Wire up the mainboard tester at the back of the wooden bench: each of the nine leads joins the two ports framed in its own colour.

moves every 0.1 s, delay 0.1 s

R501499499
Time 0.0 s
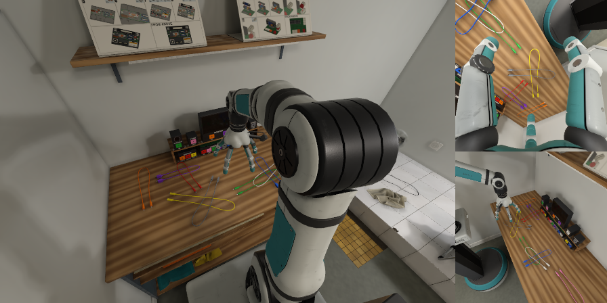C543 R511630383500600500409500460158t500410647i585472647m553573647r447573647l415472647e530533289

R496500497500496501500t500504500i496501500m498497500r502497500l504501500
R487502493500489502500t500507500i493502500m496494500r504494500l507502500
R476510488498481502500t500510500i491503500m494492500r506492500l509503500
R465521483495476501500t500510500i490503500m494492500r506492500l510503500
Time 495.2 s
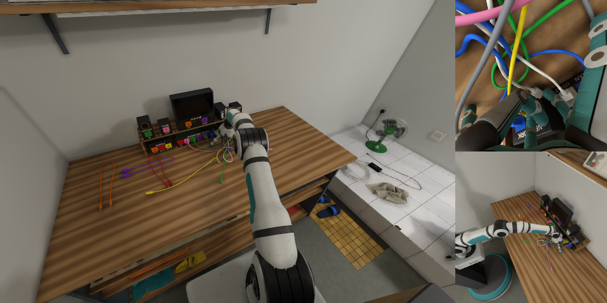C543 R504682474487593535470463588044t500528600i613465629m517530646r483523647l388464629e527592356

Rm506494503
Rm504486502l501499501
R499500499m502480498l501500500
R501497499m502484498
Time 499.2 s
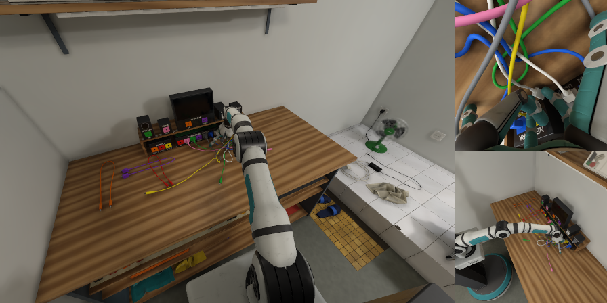C543 R505682474490595530471468590040t500528600i613464629m517523646r483523647l389464630e526597357

hold
hold
hold
hold
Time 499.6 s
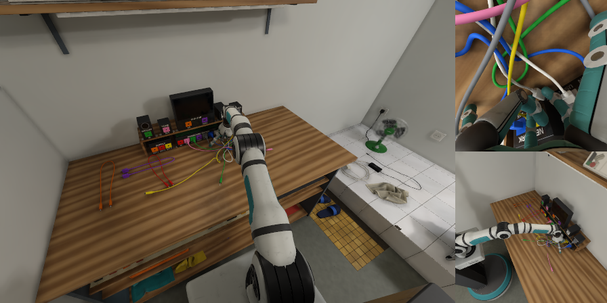C543 R505682474491596528470471591040t500528600i612464629m517523646r483523647l389464630e526600358

Rm493490500r507490500
hold
Rm493490500r507491500
Rm496494499r507490499
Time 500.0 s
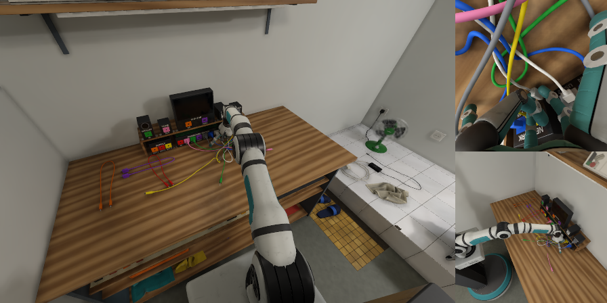C543 R505682474491595528470470591033t500528600i612464629m513518647r486520648l389464630e526599358

Rm494493498r507490499
Rm492491498r508489498
Rm490491497r508489497
Rm489493496r508490496
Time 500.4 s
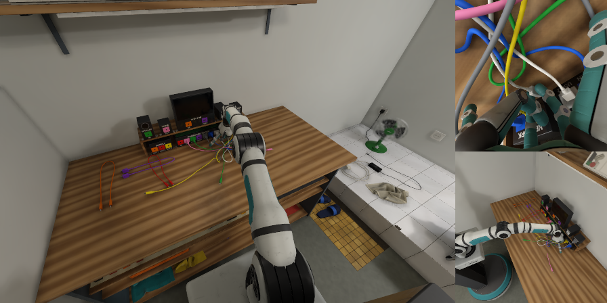C543 R505681475492595530470469590025t500528600i612463629m510510647r488515651l389464630e526599358

Rm489497494
Rm490505496
Rm494515499
Rm494519500
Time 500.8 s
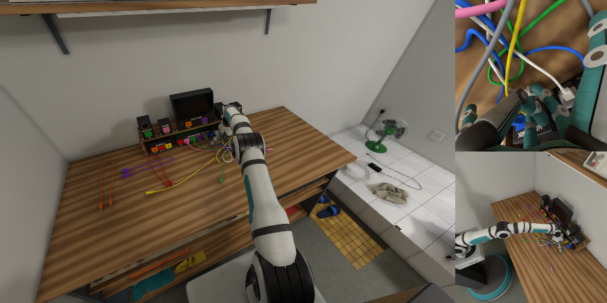C543 R505681475492595530470469590021t500528600i612463629m506505644r488515652l389464630e526599358

Rm494520500
Rm494520501
Rm495510502
Rm496494501
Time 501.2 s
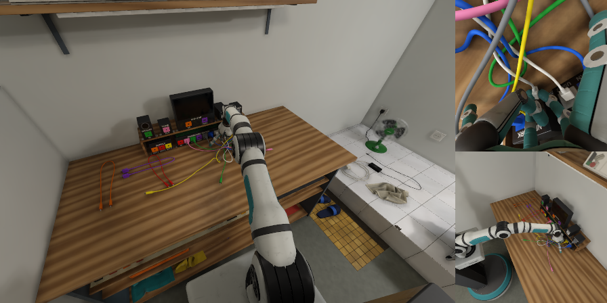C543 R505681475492595530470469590034t500528600i612463629m507527647r488514652l389464630e526599358

Rm497486499r507492495
Rm496487498r506493496
Rm495492498r505496497
Rm494496498r505498498
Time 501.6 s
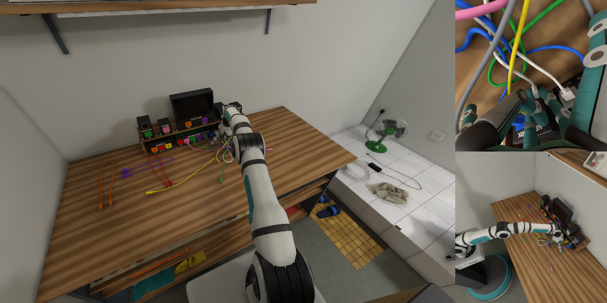C543 R505681475492595530470469590029t500528600i612463629m508522650r489511650l389464630e526599358

Rm494497498r505499499
Rr505500499
Rm506501498r505494498
Rm515504499r504495498
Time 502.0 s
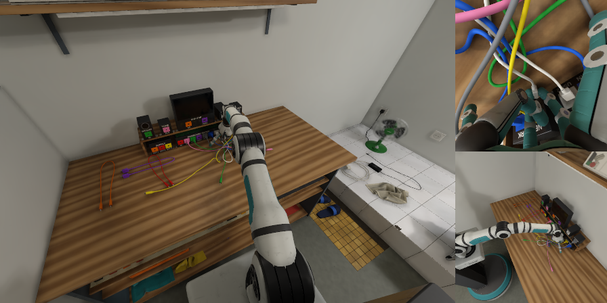C543 R505681475492595530470469590029t500528600i612464629m508522650r488511650l389464630e526599358

Rm519500498r503497498
Rm511497497r501499498
Rm497495497r498502498
Rm489493497r495504498
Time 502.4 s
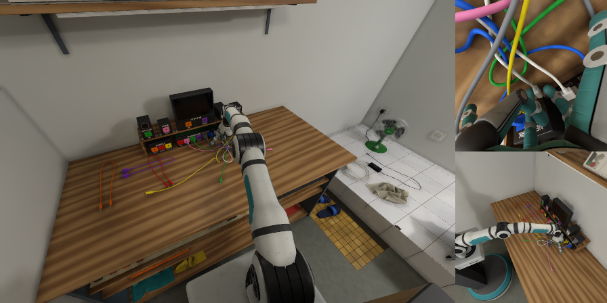C543 R505681475492595530470469590033t500528600i612464629m521522647r490511649l389464630e526599358

Rm490494498r493504499
R500504497r493503501
Rr495500503
Rr501492501
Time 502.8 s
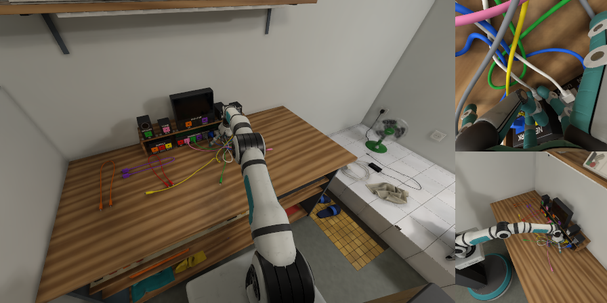C543 R505682474492595529470470591029t500528600i612464629m511516645r486514647l389464630e526599358

Rr504489499
Rr505489498
Rr505489498
Rr504491499
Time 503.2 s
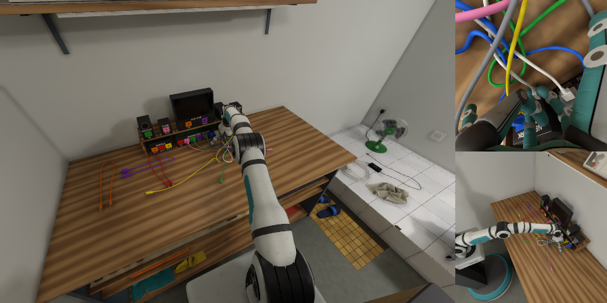C543 R505681474492595530470469590026t500528600i612463629m511515645r488511650l389464630e526599358

Rr503494499
Rr501497498
Rr496504499
R500505497r492509501
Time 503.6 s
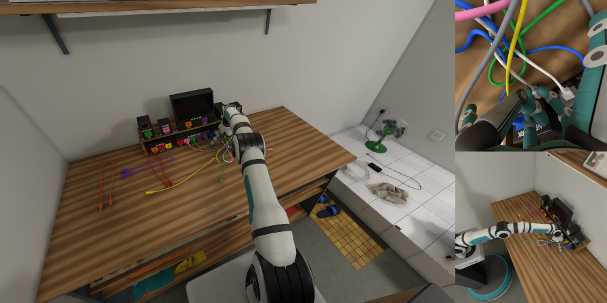C543 R499681475492595530471469591025t500528600i612463629m512515645r489510651l389464630e518599358

R500502498r493509500
R500498499r493510500
R501496499
R501492499r501500500
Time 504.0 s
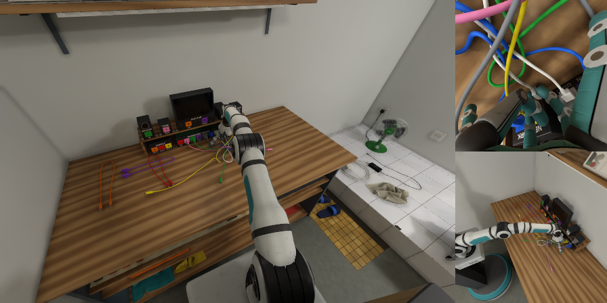C543 R504681474492595529470470591032t500528600i612464629m511515645r482519650l389464630e526599358

R501489498r504497499
R500486499501501500500r505497498
R500484499503503501500
R499481500504504501500r502500498
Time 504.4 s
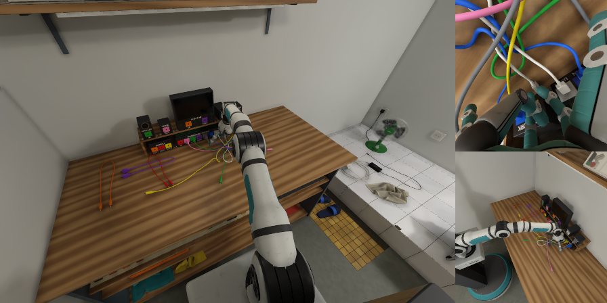C543 R505676474492595530471469591030t500528600i612464629m511515645r486517648l389464630e526597357

R499479500504505501500
R499484500503504501500
R500492499502501501500
hold
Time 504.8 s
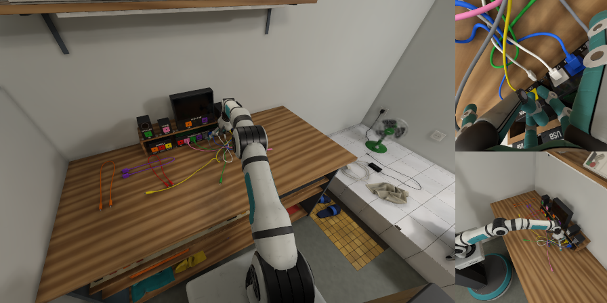C543 R504669475492593535477464591030t500528600i612464629m511515645r487517647l389464630e526590354

hold
Rm499498500r499502499
Ri494502505m503503501l508503506
Ri480507515m503504502r499502500l521507515
Ri476508515l524508515
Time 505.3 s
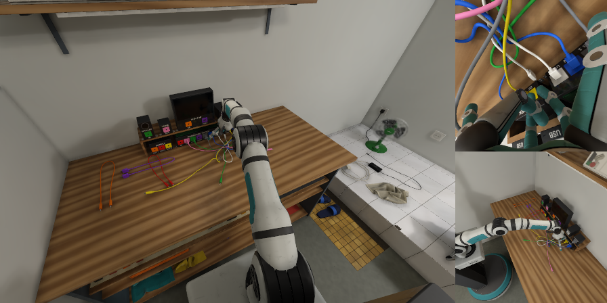C543 R504669475492593535477464590030t500528600i611464630m511515645r486518646l390464631e526589354

Ri475508513m502503501l525508512
Ri474508510l526508510
Ri473509507l527509507
Ri473509505l527509505
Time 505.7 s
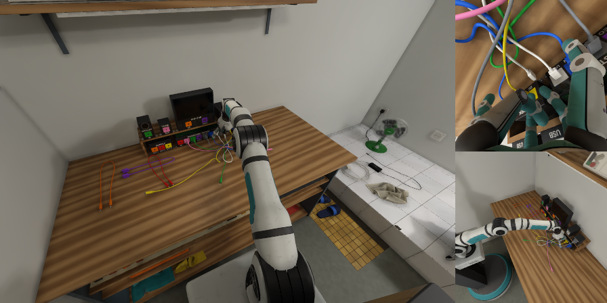C543 R504669475492593535477464590034t500528600i583473646m514519646r486520647l419474647e526589354

Ri473509502l527509502
Ri476508501l526508500
Ri478507500l523507499
Ri480506499l521507498
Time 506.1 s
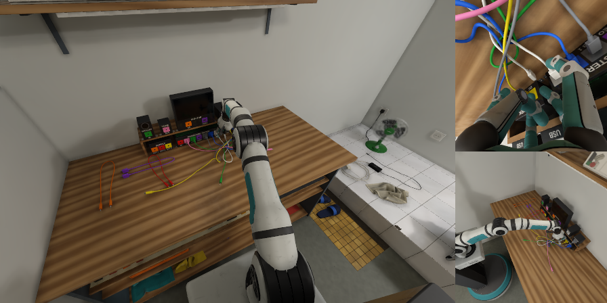C543 R504669475492593535477464590035t500528600i551483651m514520647r486520647l451484652e526589354

Ri481506498l520506497
Ri495502496l505502496
Ri482506496l515505496
hold
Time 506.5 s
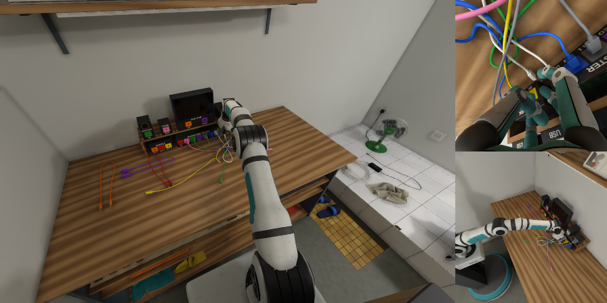C543 R504669475492593535477464590035t500528600i530490650m514520647r486520647l473491649e526589354

hold
hold
hold
hold
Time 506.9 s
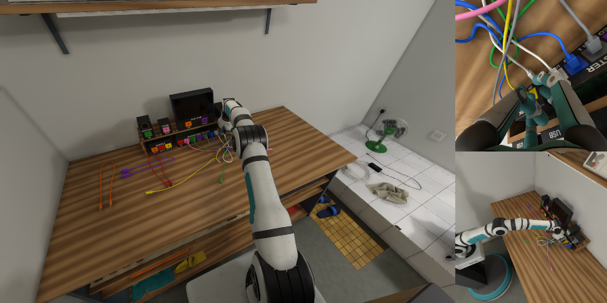C543 R504669475492593535477464590035t500528600i516495647m514520647r486520647l484495647e526589354

Rl501500500
hold
hold
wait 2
R500507502499501500500
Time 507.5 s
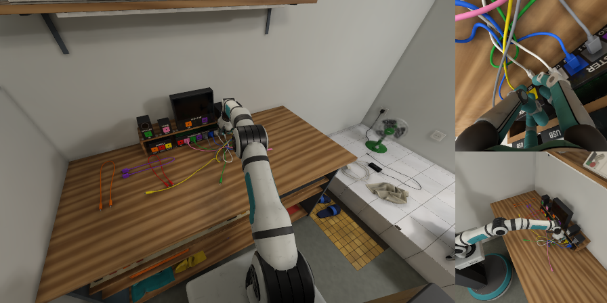C543 R504669475492593535477464590035t500528600i516495647m514520647r486520647l485495646e526589354

R499514505498502500500
R499518506497503500500
R500515505498503500500
R500513502
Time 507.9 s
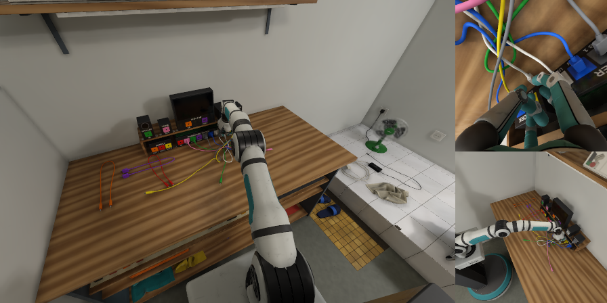C543 R504674476493594533478466592035t500528600i516495647m514520647r486520647l485495646e525597357

R500510500
R500507499
R500506499
R500505499m500502501
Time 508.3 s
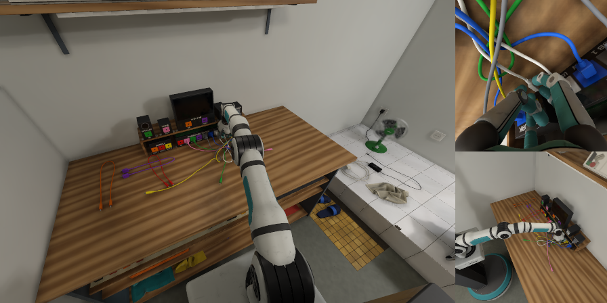C543 R504679478493594533480467592034t500528600i516495647m514519646r486520647l485495646e525602358

R500503499m501503501
Rm501505501r499500500
R501502499m501505501
Rm501506501r498501500
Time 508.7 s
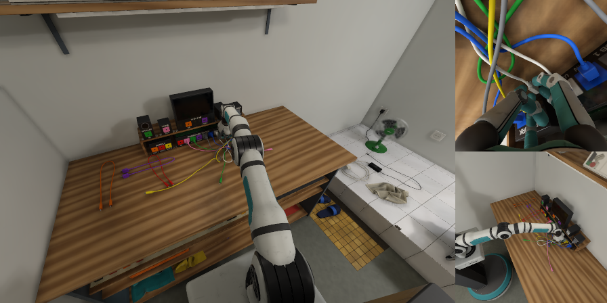C543 R503680478493594533480466592034t500528600i515496647m514519647r486520647l485495646e525602358

Rr497501500
Rr496501500
R500501499499498499500m501505500r495501501
R501502499499495499500r495501502
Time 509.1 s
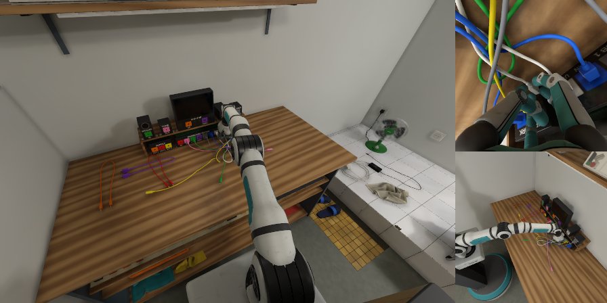C543 R498681478493594533481466592035t500528600i515496647m514520647r486519646l485495646e517602358

R501502499498494499500m503503500r495502503
R501501499498495500500i500499500m505501500r495503503
R501501499499497500500i500498500m505499501r496504503l499500501
Ri501497501m505497502r497504502
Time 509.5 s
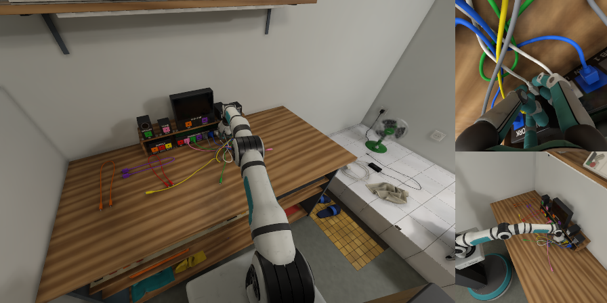C543 R504680478490594532473467590036t500528600i515496646m514521646r484519647l485495646e526603359

Rm502496502r499503501l497500502
Rm498498500r501501498
Ri502498501m496500499r503500496l496499502
Rr503498495l495499502
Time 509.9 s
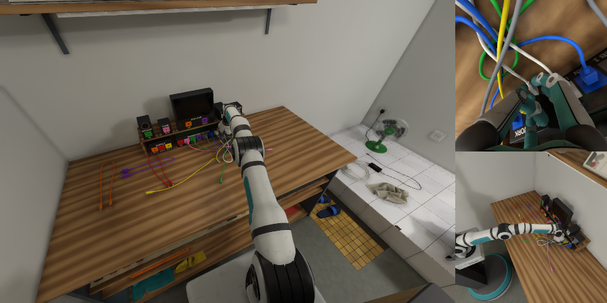C543 R504680478490594531472467590038t500528600i515495646m518518648r484522648l485495647e526603359

Ri503498501m498501499r501498498
R501500499i503498502r500499501l494498502
hold
hold
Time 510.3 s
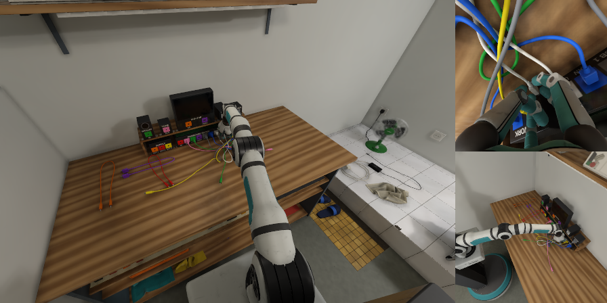C543 R504680478490595531472467590035t500528600i515495646m515519647r487520644l485496647e526603359

R501500498
hold
hold
Ri500501499r499500501l504500499
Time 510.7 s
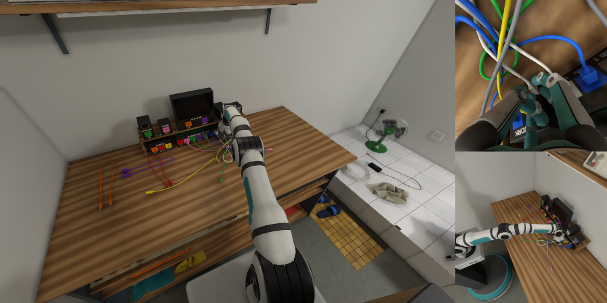C543 R504680477490595531472467590035t500528600i516495647m515519646r486520646l482495647e526603359

Rl506500498
Rl508500497
Rl507499498
Ri500499501l501499500
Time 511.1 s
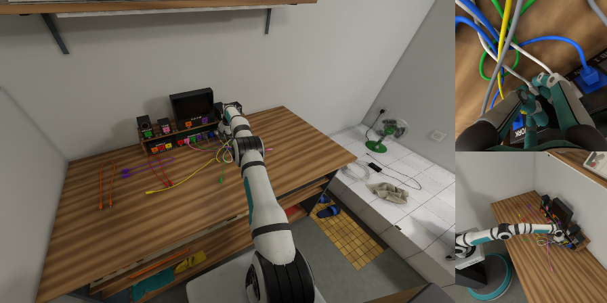C543 R504680477490595531472468590035t500528600i515496646m515519646r485520647l486495646e526603359

Rl497500501
Rl495500502
Ri501498501
Ri502497501
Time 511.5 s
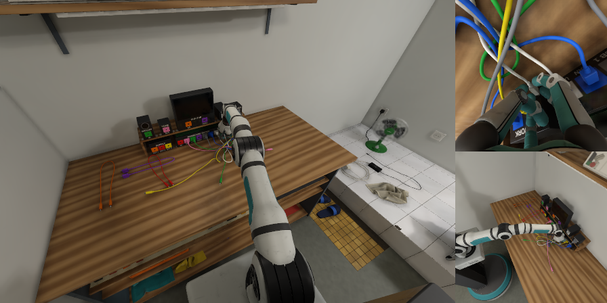C543 R504680477490595531472468590035t500528600i515496647m515519646r485520647l487495646e526603359

Ri502496501l497500501
Ri503496501l496500501
Ri503496501l497500501
hold
R500499500i503498501
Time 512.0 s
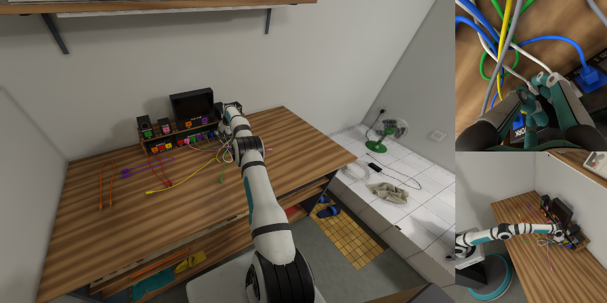C543 R504680477490595531472467590035t500528600i515494646m515519646r485520647l484495647e526603359

R500498500i502499501
R500498500i502501501
Ri501503502l501500500
R500498499i500505501
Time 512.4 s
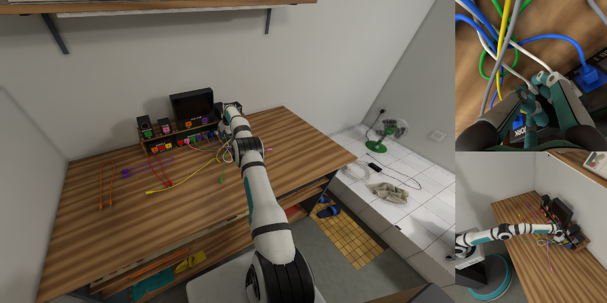C543 R504680478490595531472468590035t500528600i516493647m515519646r485520647l483495647e526604359

Ri499506501m499501501
Ri498503499
Ri499499499m499502501
Ri499497499m499502500
